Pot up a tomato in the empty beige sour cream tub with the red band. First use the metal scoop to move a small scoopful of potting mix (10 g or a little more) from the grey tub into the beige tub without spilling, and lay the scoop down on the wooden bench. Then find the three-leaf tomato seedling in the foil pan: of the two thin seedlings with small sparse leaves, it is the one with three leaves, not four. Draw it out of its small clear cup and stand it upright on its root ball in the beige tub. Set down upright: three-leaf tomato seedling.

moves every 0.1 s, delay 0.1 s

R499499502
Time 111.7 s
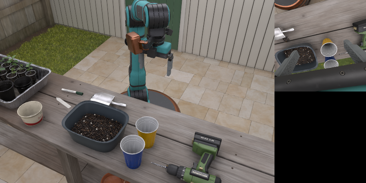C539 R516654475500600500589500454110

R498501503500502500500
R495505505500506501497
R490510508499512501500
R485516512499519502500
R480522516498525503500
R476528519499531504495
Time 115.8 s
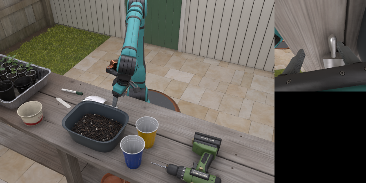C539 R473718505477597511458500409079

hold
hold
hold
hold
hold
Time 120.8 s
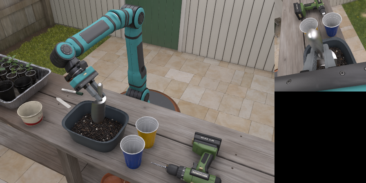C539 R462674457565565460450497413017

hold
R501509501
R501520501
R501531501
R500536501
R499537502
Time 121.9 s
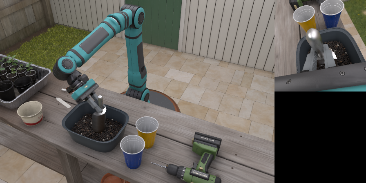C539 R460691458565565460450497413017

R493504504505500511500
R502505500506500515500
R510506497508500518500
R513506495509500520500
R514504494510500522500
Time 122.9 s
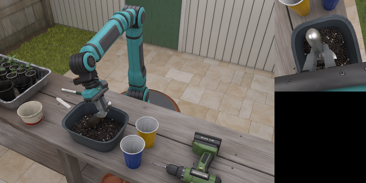C539 R464693457528593478452493412017

R519491493511500527500
R518494493511500527500
R516500494512500527500
R512504495512500527500
R508508497512500528500
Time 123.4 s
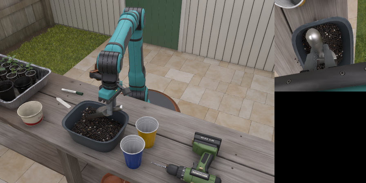C539 R471690453492599494455490411017

R504511499512500528500
R501513501512500528500
R494513503511500526500
R474511508509500519500
R452507514505500512500
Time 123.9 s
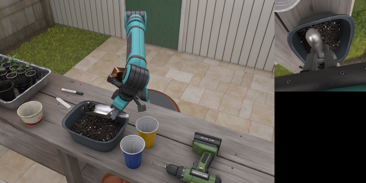C539 R473695453456589509459489409017

R434504519
R426503522
R424503522
R423503521501500501500
R423502522
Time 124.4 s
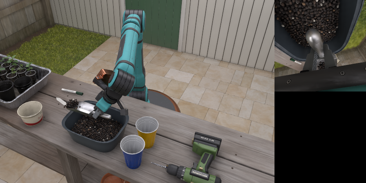C539 R453698458447584513460489409017

R423502522
R423502523
R423502522
R426502521
R431502520
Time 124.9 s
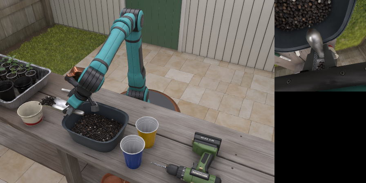C539 R420700467447584514460490409017

R443502516
R457501513
R474500508
hold
R495498502
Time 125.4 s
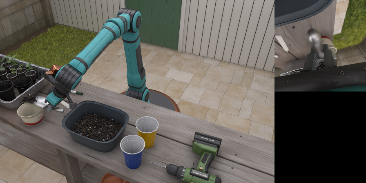C539 R398701473447584514460490409017

hold
hold
hold
R499497500498502498500
R497495498496505495500
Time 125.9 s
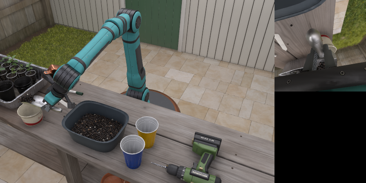C539 R397701473447583514460490409017

R494493495493509491500
R491490492490512487500
R488488489488515484500
R487485488486517481500
R486484487485518480500
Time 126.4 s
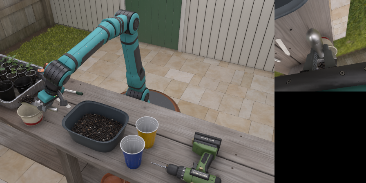C539 R394699471459591511448487415017

R486484487484519479500
R484483489483519480500
R483484491482519480500
R481484496481519482500
R480486501480519484500
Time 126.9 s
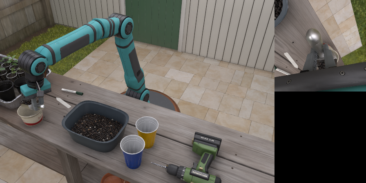C539 R388693466487599497425488435017

R479486504479519485500
R479486506478519486500
R478486507477520487500
R479487509477520488500
R481488514476520490500
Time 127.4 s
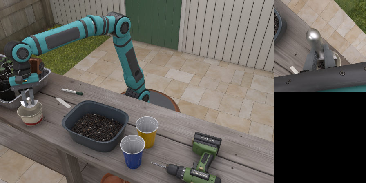C539 R381689466503596472410490457017

R484489518475519492500
R485491522475520493500
R486492524474519494500
R487493525474519494500
R488493526475517495500
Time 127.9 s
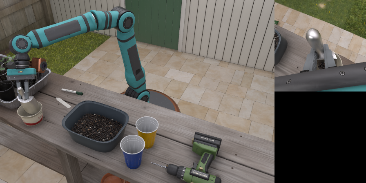C539 R373685473502578438401494488017

R492493527475512496500
R495494528476507497500
R498495528476503498500
R499495528476501498500
R499495527476500498500
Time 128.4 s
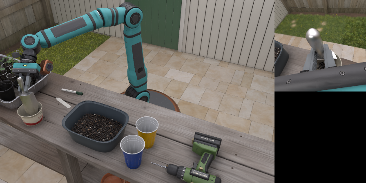C539 R369683483495553415400499505017

R499494526476500498500
R500493525476500499500
R500493525476501499500
R500493524476500499500
R499493523477500499500
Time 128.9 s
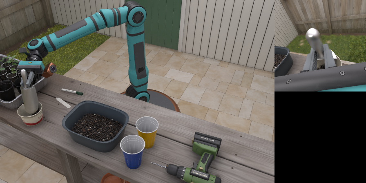C539 R369681493496523403400503505017

R500493519481500499500
R500494515485500499500
R501495510
R501497506495500500500
hold
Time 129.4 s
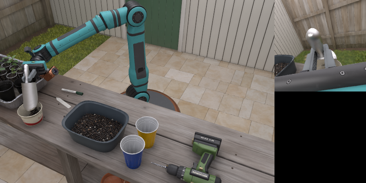C539 R368680500496500400400505504017

hold
hold
hold
hold
R502498500
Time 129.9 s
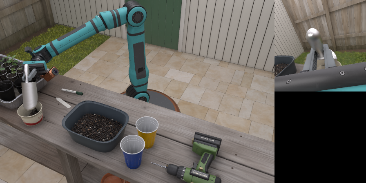C539 R368679501496497400400505504017

R503498500
hold
hold
hold
hold
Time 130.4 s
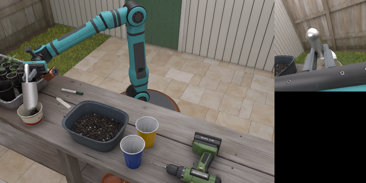C539 R368679501496497400400505504017

R502491495503500500500
R502483489508500501500
R503470480515500501500
R503462474521500502500
R505463469527496504500
R507470467532492506500
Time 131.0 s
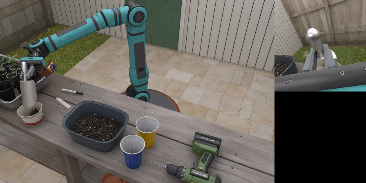C539 R369673495497510401400504504017

R508479467534488508500
R508485469536485509500
R508489471537484509500
R511491474537483509500
R525500483535483512500
